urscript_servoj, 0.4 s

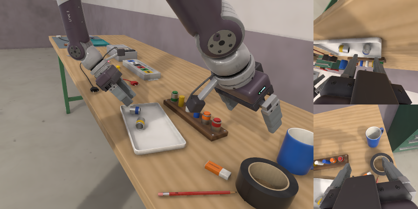R joints -2 46 18 69 31 7 -35, 701 -148 171, 65 9 -75, 15 -99 1, 94. L joints 15 40 33 98 132 39 9, 529 207 64, 63 -31 -71, 44 90 0, 48. Torso joints 779. Camera 358 -425 369, 36 82 -45, 93 -37 7
servoj([-0.0428, 0.8059, 0.3167, 1.1996, 0.5331, 0.1200, -0.6184]) # right
rq_move(0) # right
servoj([0.2633, 0.6992, 0.5838, 1.7132, 2.3054, 0.6825, 0.1527]) # left
rq_move(125) # left
set_torso([0.779])

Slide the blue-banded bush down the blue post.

servoj([-0.0428, 0.8042, 0.3184, 1.1998, 0.5347, 0.1197, -0.6201]) # right
servoj([0.2372, 0.8081, 0.5990, 1.6071, 2.3596, 0.6929, 0.1256]) # left
